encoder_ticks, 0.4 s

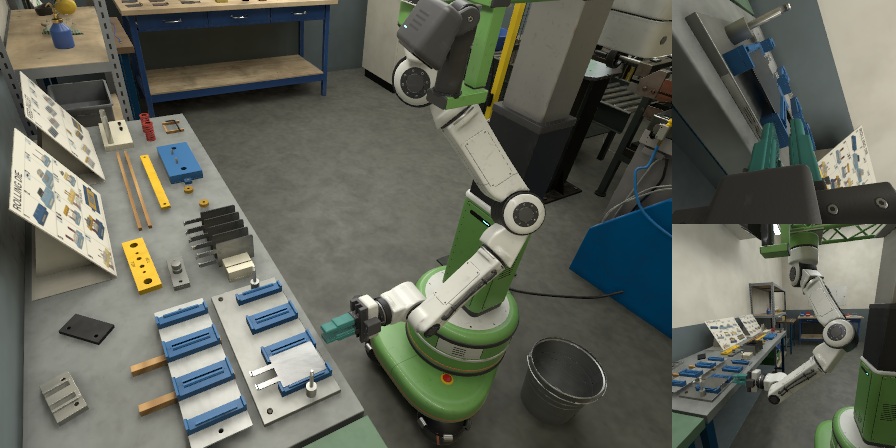R joints 55 -52 -37 87 -43 42 -75, 642 188 37, 100 0 0, 0 -22 98, 14. Torso joints 584. Base. Camera 976 741 841, -41 -68 -61, -87 48 5
2678,1451,1633,3041,1560,2525,1200,14,584,0,0,2048

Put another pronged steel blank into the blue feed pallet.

2459,1544,1740,3188,1697,2386,1674,23,584,0,0,2048
